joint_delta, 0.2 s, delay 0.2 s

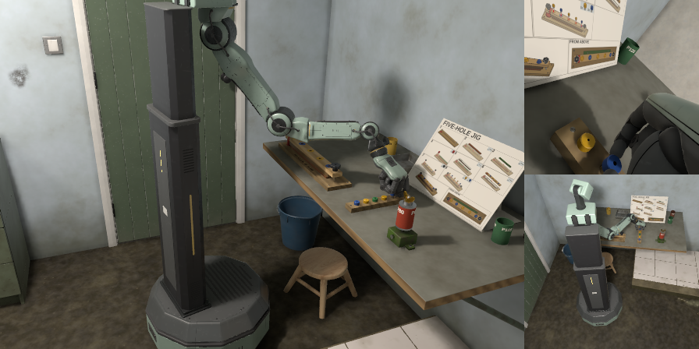R joints 45 32 63 -25 -65 42, 535 -542 30, 0 -3 -100, 13 -99 3, 6, tips 22 38 128, 24 72 130, 8 54 76, -14 51 68. Torso joints 693. Base. Camera -722 -1588 854, 48 76 -43, 85 -53 2

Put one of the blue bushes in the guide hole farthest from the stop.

R504481610537435420494t500506497i501493497m500500500r500499501 B500500500
